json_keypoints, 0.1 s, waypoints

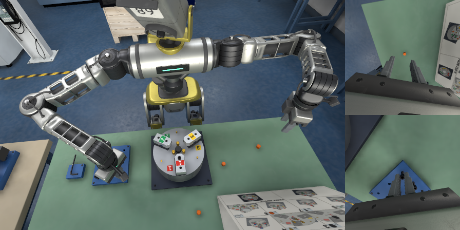R 365 -259 50, 0 -1 -100, 86 -52 0, 12. L 289 400 181, 0 0 -100, 93 -36 0, 42. Base. Camera 610 -21 757, -59 0 -81, 9 99 -6
{"right": {"points": [365.2, -258.8, 170.5, 351.7, -251.3, 50.4, 378.8, -267.6, 50.5]}, "left": {"points": [289.4, 399.8, 301.2, 317.9, 388.9, 181.1, 260.3, 411.3, 181.3]}, "base": [0.0, 0.0, 0.000]}

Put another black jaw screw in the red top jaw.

{"right": {"points": [365.1, -259.1, 175.5, 356.8, -254.2, 55.4, 373.8, -264.8, 55.5]}, "left": {"points": [289.6, 399.1, 301.4, 318.1, 388.1, 181.3, 260.5, 410.7, 181.5]}, "base": [0.2, 0.0, 0.001]}
